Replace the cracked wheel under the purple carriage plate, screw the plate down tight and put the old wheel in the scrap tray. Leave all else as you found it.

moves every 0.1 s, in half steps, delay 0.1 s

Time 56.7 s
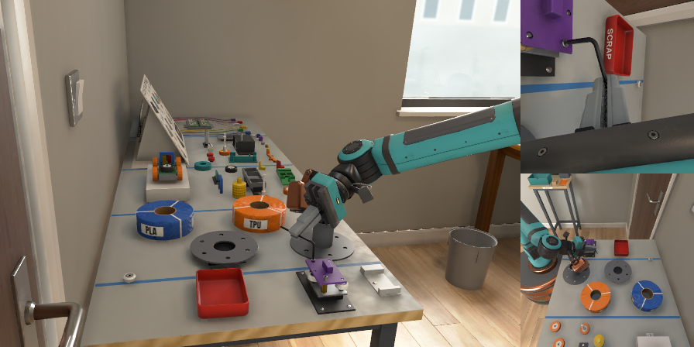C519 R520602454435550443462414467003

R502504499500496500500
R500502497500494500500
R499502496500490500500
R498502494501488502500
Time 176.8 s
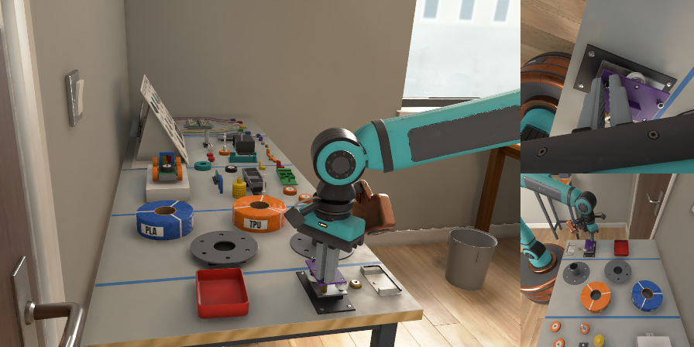C519 R533611429500600501433500574007

R502498499498552501510
R502498499499520498507
hold
hold
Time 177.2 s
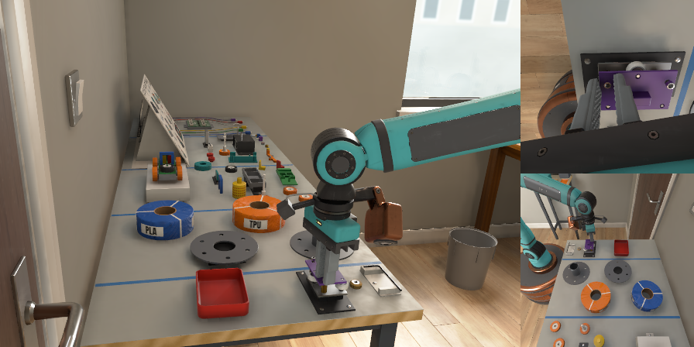C519 R533611429500600500460500591014

hold
hold
R502494499501476502500
R502490499501450502500
R503482500501414502500
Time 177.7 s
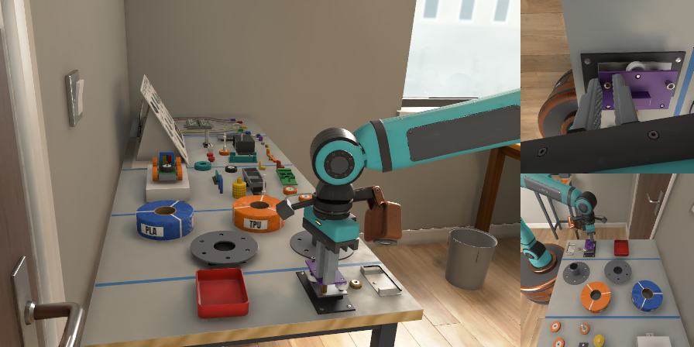C519 R533611429500600500457500590014

R503478500500386500500
R502476503500368500500
R499478506500360500500
R500480510500358500500
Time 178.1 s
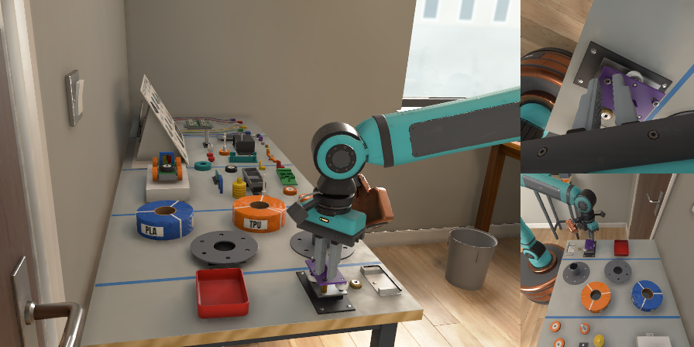C519 R533608429500600500416500554014

R498484514500356500500
R498486518501356502500
R497488520501356502500
R498490521501358502500
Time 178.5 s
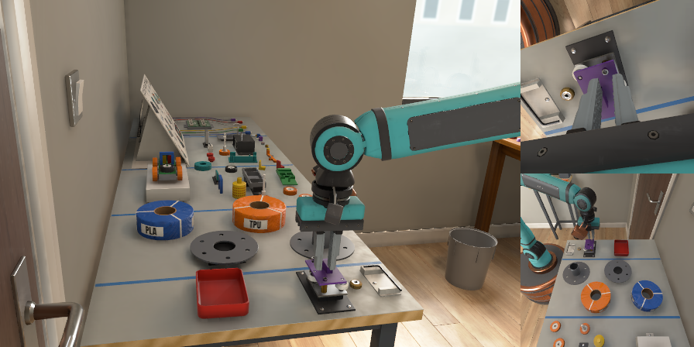C519 R533606431500600500403500477014

R498492521500358500500
R497496524500358500500
R496496522500356500500
R496496522501356502500
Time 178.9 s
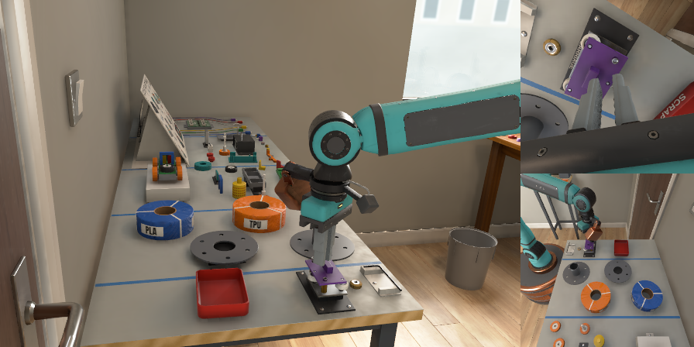C519 R532605435500600500449500414014

R498496521501356502500
R499498523500356500500
R497500524500358500500
R496500522500358500500
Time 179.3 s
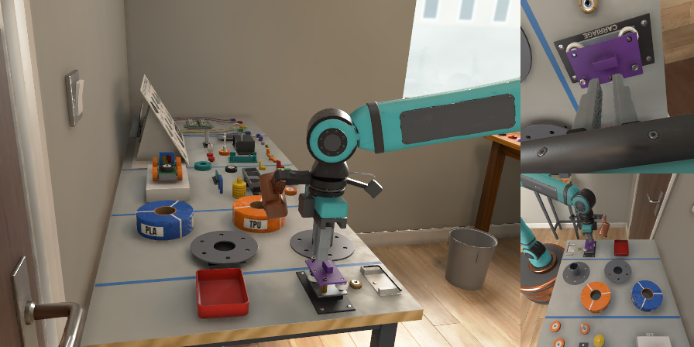C519 R531604438500600500517500401014

R496500522500358500500
R498502521500356500500
R498504521500356500500
R498506521500356500500
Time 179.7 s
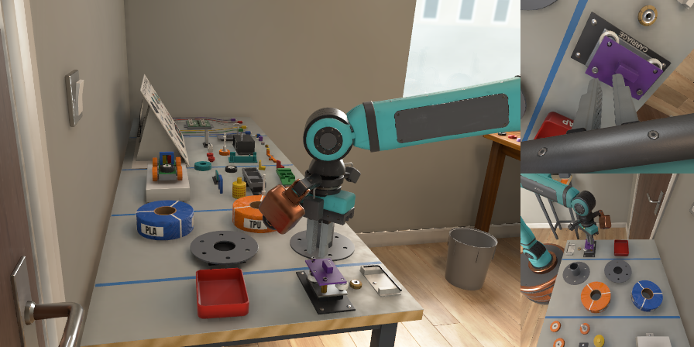C519 R530605442500600500588500452014

R497510517500356500500
R499514513500356500500
R500516507500358500500
R501518504500358500500
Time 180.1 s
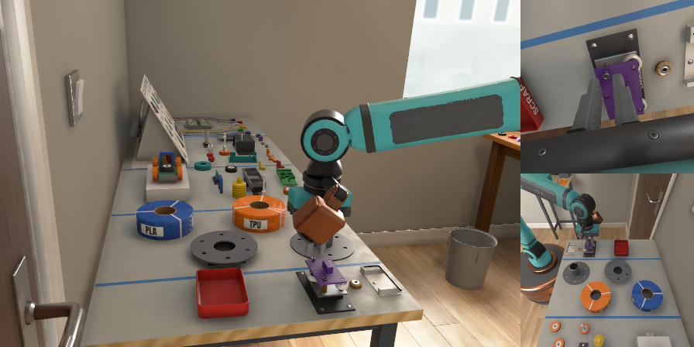C519 R530607445500600500595500531014

R501518502500374500500
R500516500500396500500
R502510499500432500500
hold
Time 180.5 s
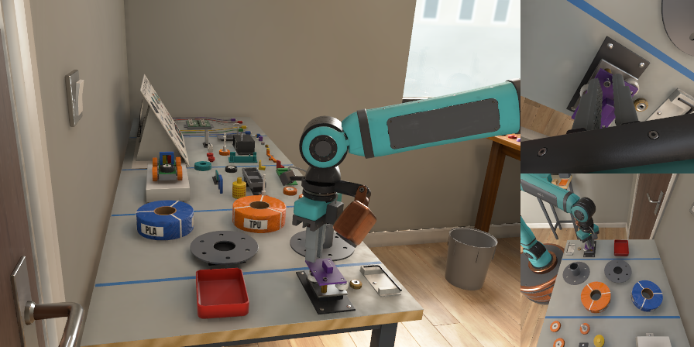C519 R530610446500600499551501586014

R503500500500486500500
hold
hold
hold
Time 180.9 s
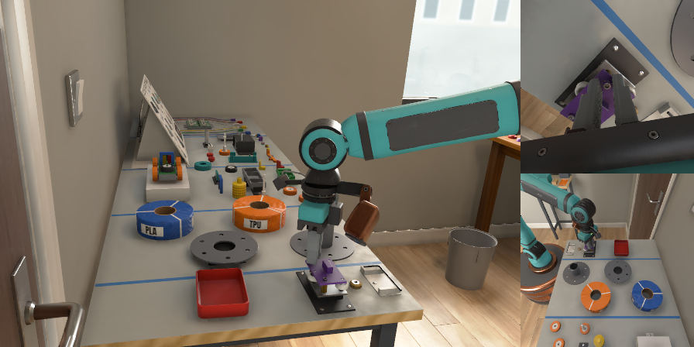C519 R530611446500600499536501593014

R502496499500546500486
R502496499500594500500
R502498499500630500500
R502498499500644500500
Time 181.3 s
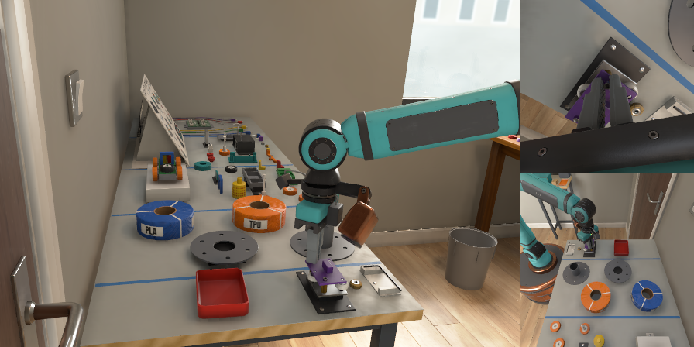C519 R530611446500600499554501584007

R503498500500648500500
R503498500500648500500
R503498500500648500500
R503498500500648500500
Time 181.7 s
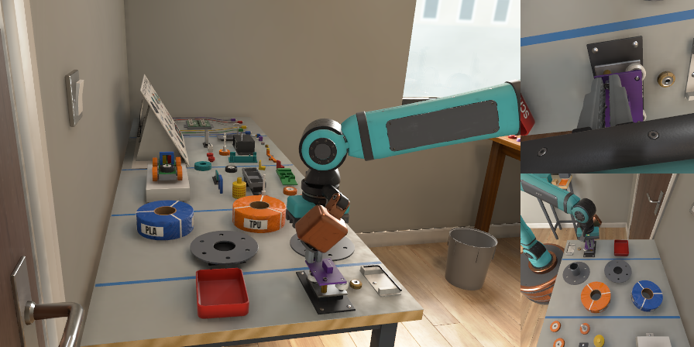C519 R530611446500600500598500519007

R503498500500650500500
R503498500500650500500
R503498500500650500500
R503498500500650500500
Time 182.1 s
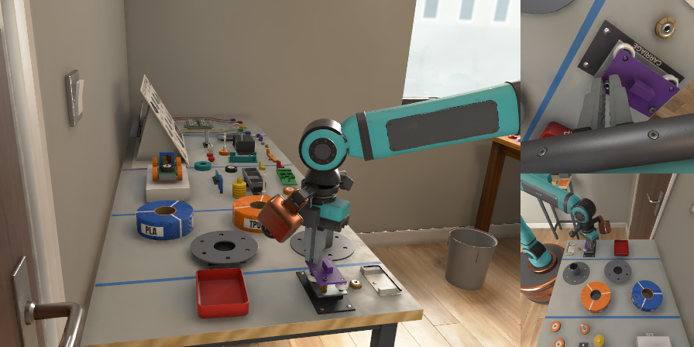C519 R530611446500600500580500439007

R503498500500648500500
R503498500500648500500
R503498500500648500500
R503498500500650500500
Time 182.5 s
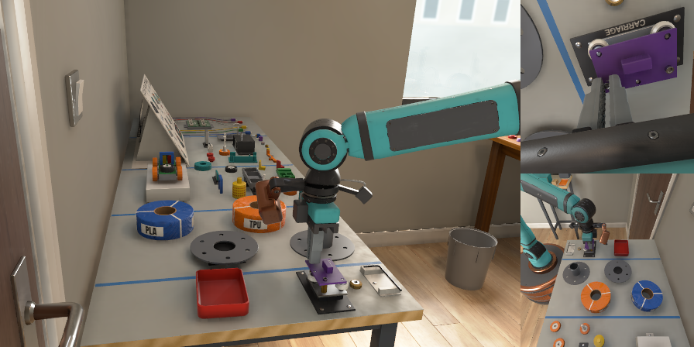C519 R530611446499600499508499400007

R503498500499650498500
R503498500499650498500
R503498500500648497500
R503498500500648497500
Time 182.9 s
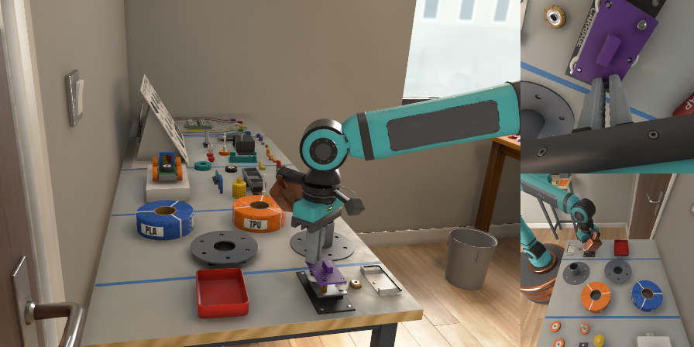C519 R530611446499600499431499427007

R503498500500648497500
R502498499500650500500
R502498499500650500500
R502498499500650500500
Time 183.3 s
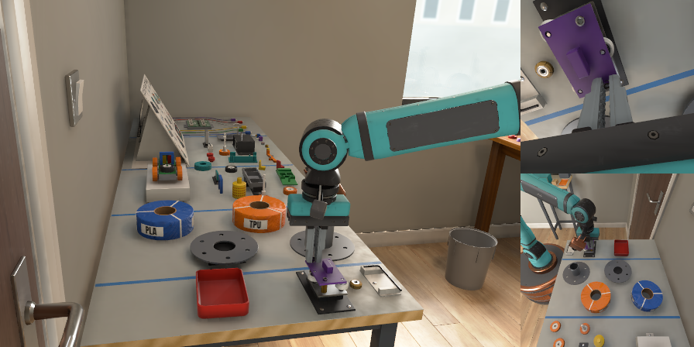C519 R530611446499600500400499502007

R502498499499648498500
R503498500499648498500
R503498500499648498500
R503498500500642500500
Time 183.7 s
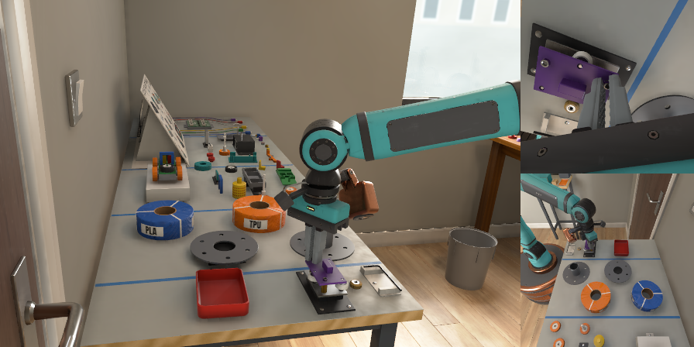C519 R530611446499600500427499569007

R503498500500604500500
R503498500500550500510
R503498500500476500507
R502498499500414500500
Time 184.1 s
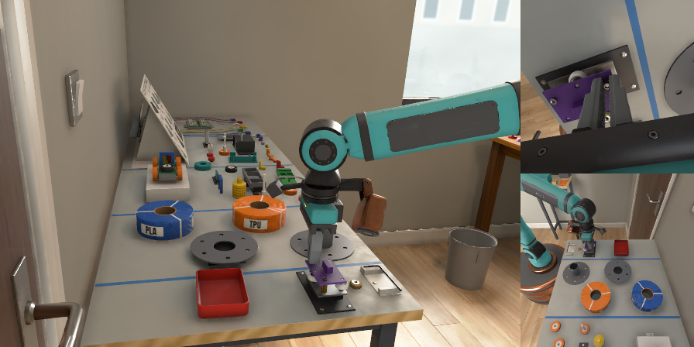C519 R530611446500600500492500600010

R502498499500374500500
R502498499500358500500
R502498499500354500500
R502498499500352500500
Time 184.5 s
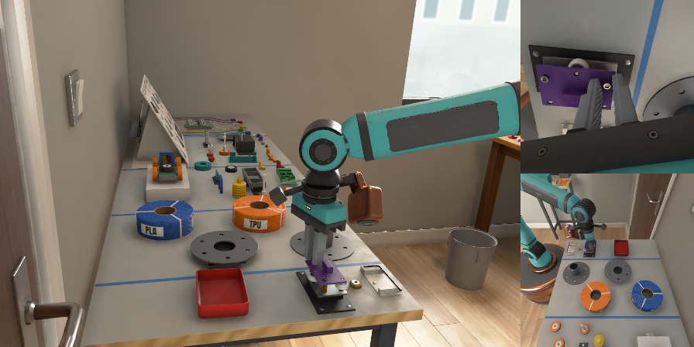C519 R530611446500600500440500580014

R502496499500352500500
R502496499501350502500
R502496499501350502500
R503498500501350502500
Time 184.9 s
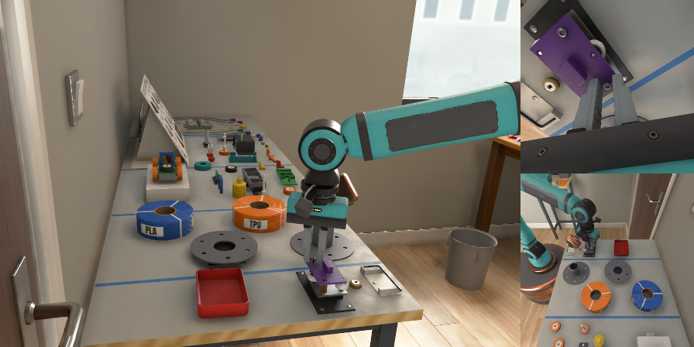C519 R530611446500600499400500510014

R503498500503352500500
R503498500500352500500
R502498499500352500500
R502498499500352500500
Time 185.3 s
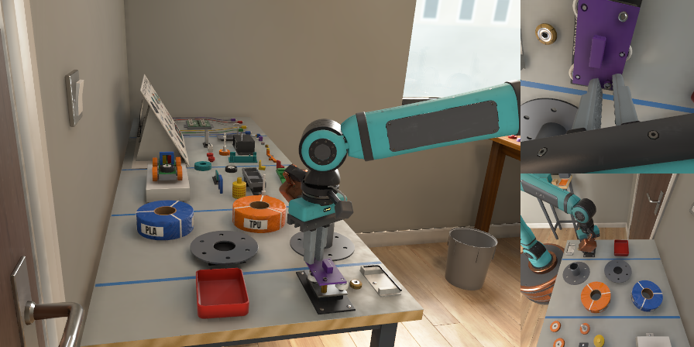C519 R530611446500600500426500433014

R502498499501352502500
R502496499500352500500
R502496499500350500500
R502496499500350500500
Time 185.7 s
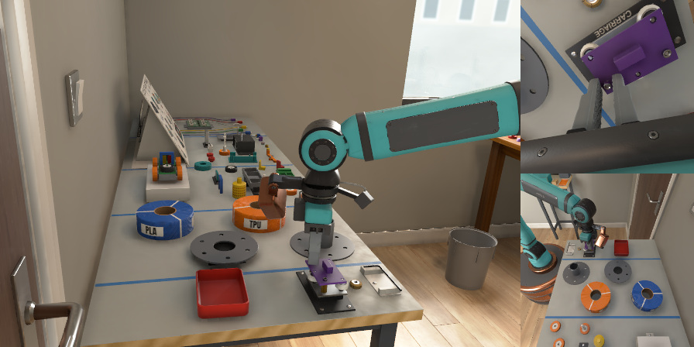C519 R530611446500600500500500400014

R502498499500350500500
R503498500500352500500
R503498500500352500500
R503498500500352500500
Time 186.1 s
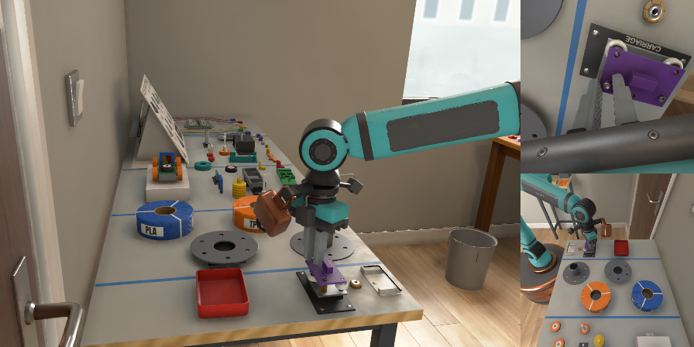C519 R530611446500600501567500426014

R502496499500352500500
R502496499500352500500
R502496499500352500500
R502498499500350500500
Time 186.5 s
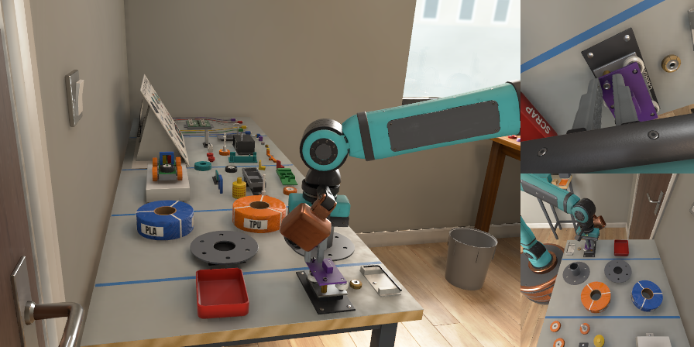C519 R530611446499600500599501510014

R502498499502350499500
R502498499502358499500
R502498499502398499500
hold
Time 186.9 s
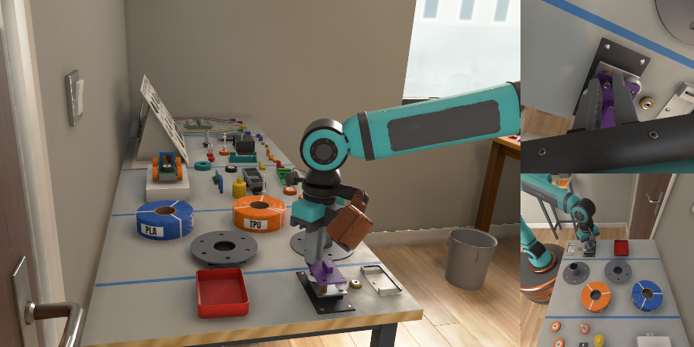C519 R530611446499600500559500581014

R502498499500478500500
hold
hold
hold
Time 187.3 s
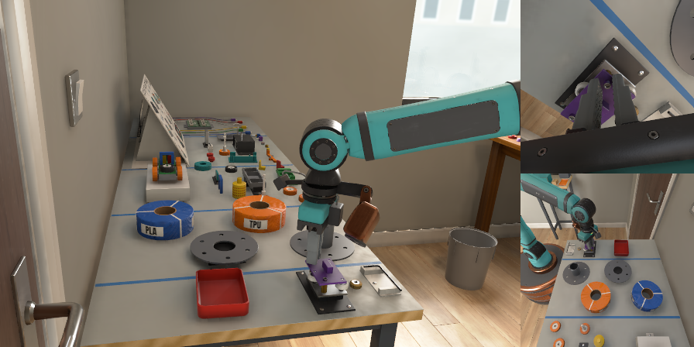C519 R530611446499600500537500593014

hold
R503496500500546500486
R503498500500594500500
R503498500500630500500
R503498500500644500500
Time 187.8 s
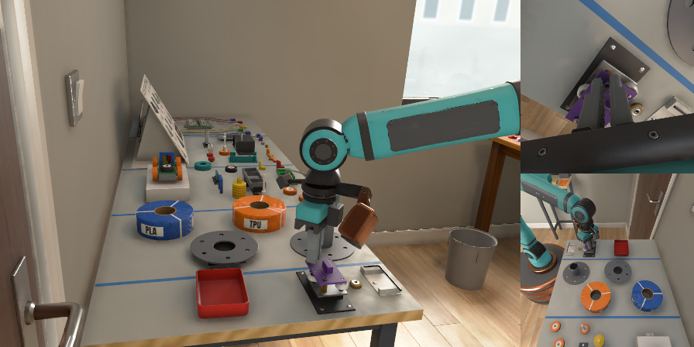C519 R530611446500600500555500584008

R503498500500648500500
R503498500500650500500
R503498500500650500500
R503498500498648501500
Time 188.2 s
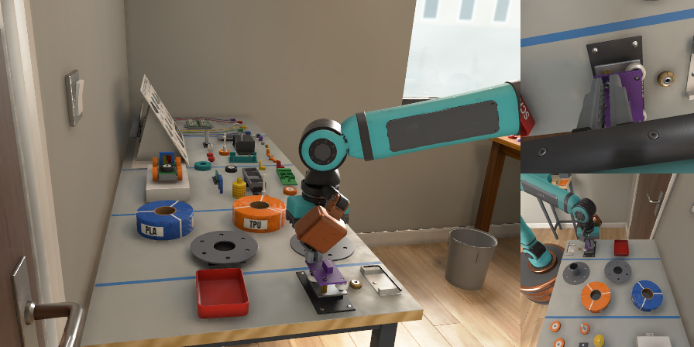C519 R530611446500600500598500518007

R503498500498648501500
R503498500501648502500
R503498500500650500500
R503498500502650499500
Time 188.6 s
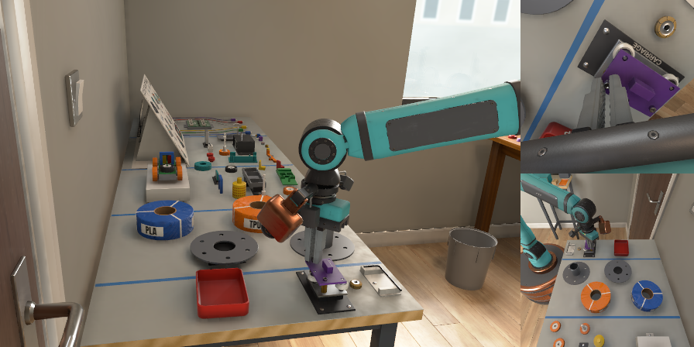C519 R530611446500600499579500439007

R503498500500650500500
R503498500500648500500
R503498500500648500500
R503498500502648499500
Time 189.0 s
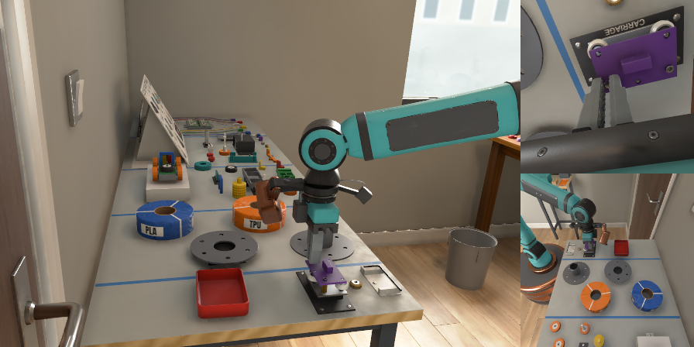C519 R530611446500600500507500400007

R503498500502650499500
R503498500502650499500
R503498500500650500500
R503498500500648500500
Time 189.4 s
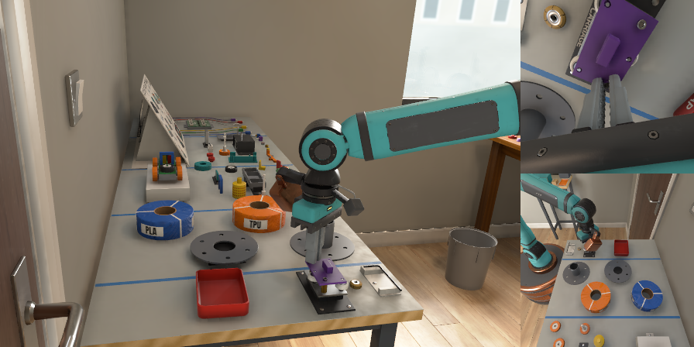C519 R530611446500600500431500428007

R503498500500648500500
R502498499500648500500
R502498499500650500500
R502498499500650500500
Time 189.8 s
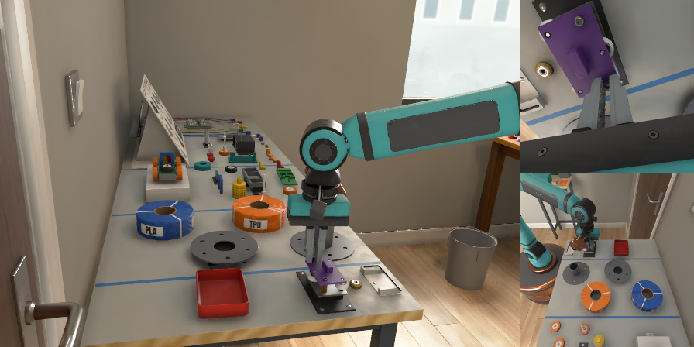C519 R530611446499600500400499503007

R502498499499650498500
R502498499497648500500
R502498499498648501500
R502498499500642500500
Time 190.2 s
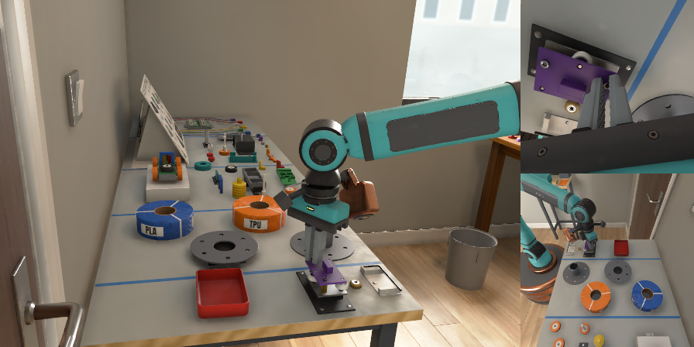C519 R530611446500600500428500569007

R502498499500602500500
R503498500500550500510
R503498500500476500507
R503498500500416500500
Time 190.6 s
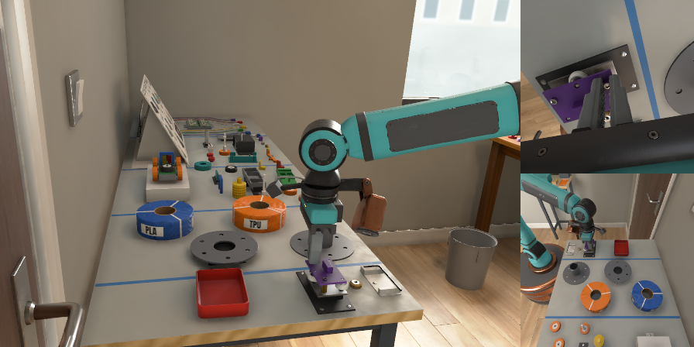C519 R530611446500600500493500600007

R502498499500374500500
R502498499500358500500
R502498499500352500500
R502496499500352500500
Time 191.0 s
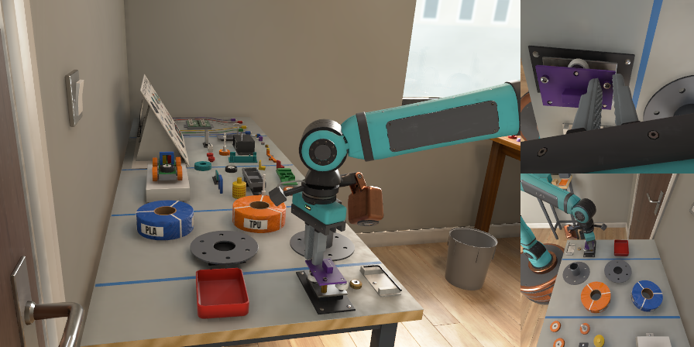C519 R530611446500600500441500581014

R502496499500350500500
R502496499500350500500
R502498499500350500500
R502498499500352500500
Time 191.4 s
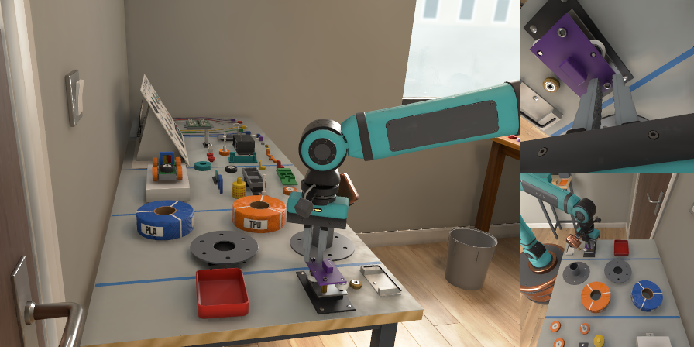C519 R530611446500600500401500510014

R502498499500352500500
R503498500500352500500
R503498500500350500500
R503498500498350501500
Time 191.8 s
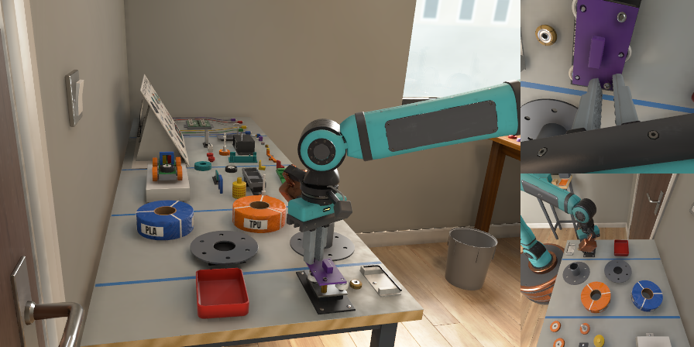C519 R530611446501600500426501433014

R502496499498350501500
R502496499498352501500
R502496499501352502500
R502498499500352500500
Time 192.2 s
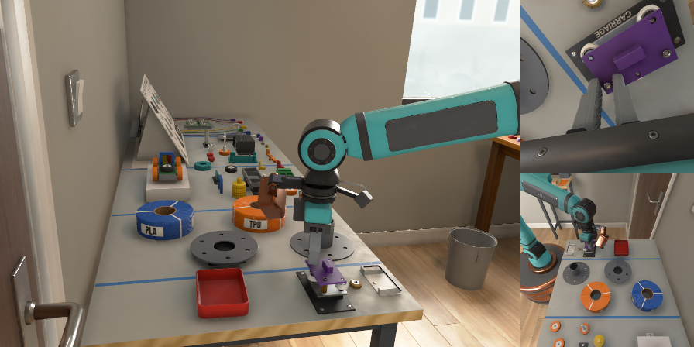C519 R530611446501600500500500400014

R502498499500352500500
R502498499500350500500
R503498500498350501500
R503496500500350500500
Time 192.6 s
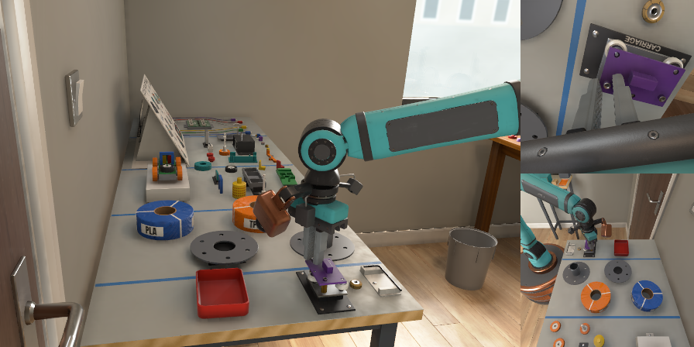C519 R530611446500600501574500433014

R503496500499352498500
R502496499500352500500
R502498499499352498500
R502498499500350500500
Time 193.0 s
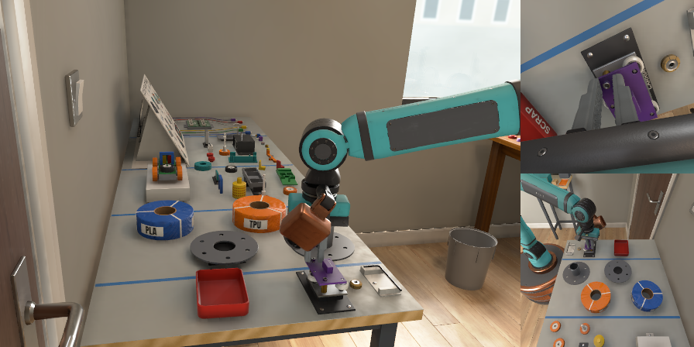C519 R530611446500600500599500510014

R502498499500350500500
R502498499500358500500
R502498499500398500500
hold
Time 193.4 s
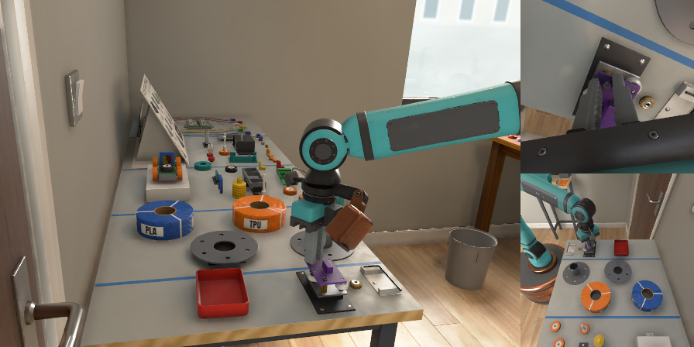C519 R530611446500600500559500581014

R502498499500478500500
hold
hold
hold
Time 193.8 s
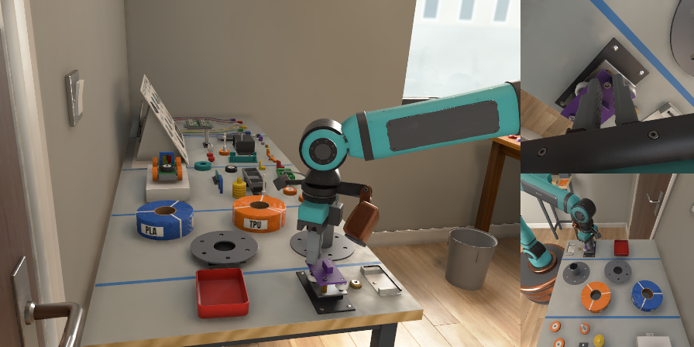C519 R530611446500600500537500593014

hold
R503496500500548500486
R503496500500594500500
R503498500500630500500
R503498500500644500500
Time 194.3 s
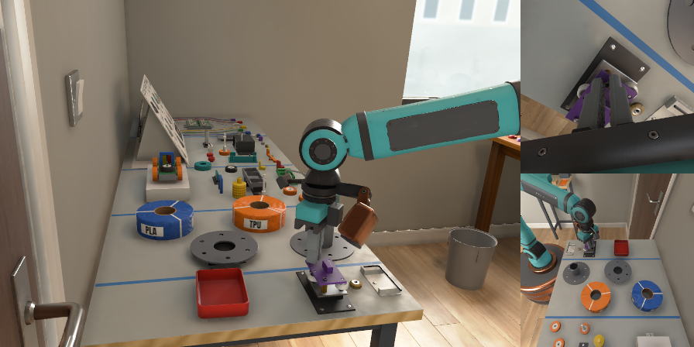C519 R530611446500600500555500584007

R503498500500648500500
R503498500500650500500
R503498500500650500500
R503498500500650500500
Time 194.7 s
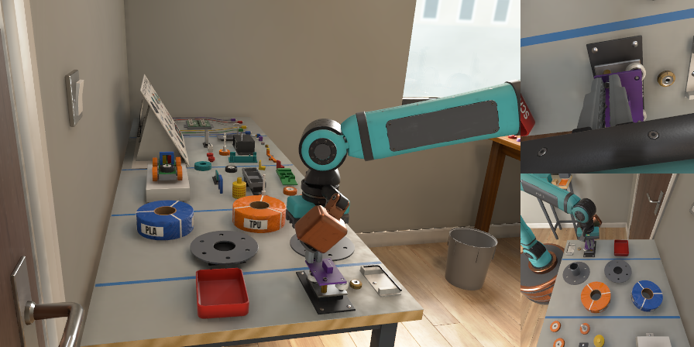C519 R530611446500600500598500518007

R503498500500650500500
R503498500500650500500
R503498500502648499500
R503498500502648499500
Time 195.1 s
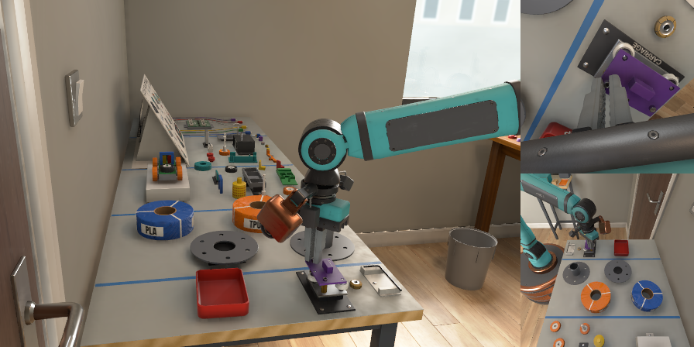C519 R530611446500600499579500439007

R503498500502650499500
R503498500500650500500
R503498500500650500500
R504498499502650499500
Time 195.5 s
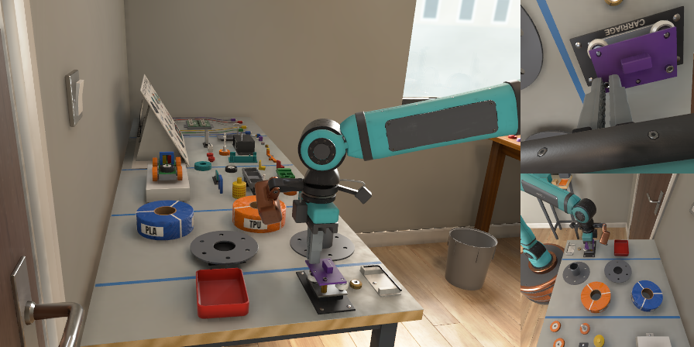C519 R530611446500600499507499400007

R504498499502648499500
R504498499502648499500
R504498499502648499500
R504498499500650500500
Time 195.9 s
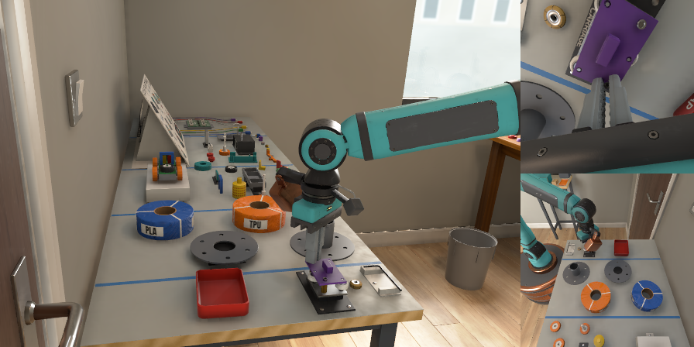C519 R530611446500600500431500428007

R504498499500650500500
R504498499499650498500
R503498498499648498500
R503498498499648498500
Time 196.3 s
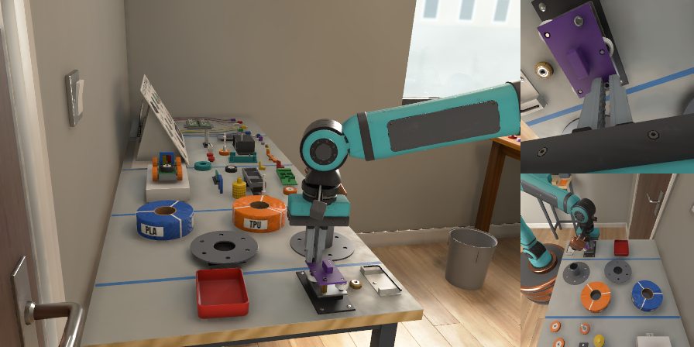C519 R530611446499600500400499503007

R502498499499648498500
R502498499499650498500
R502498499499650498500
R502498499500642500500
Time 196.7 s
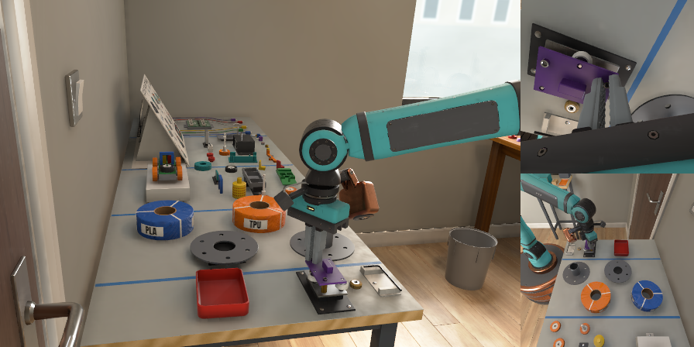C519 R530611446500600500435500576007

R502498499500602500500
R502498499500550500510
R502498499500476500507
R502498499500414500500
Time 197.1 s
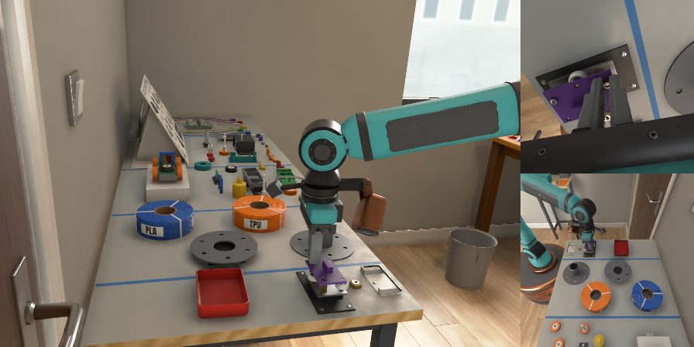C519 R530611446500600500493500600016

R503498500500374500500
R503498500500358500500
R503498500500352500500
R502498499500352500500
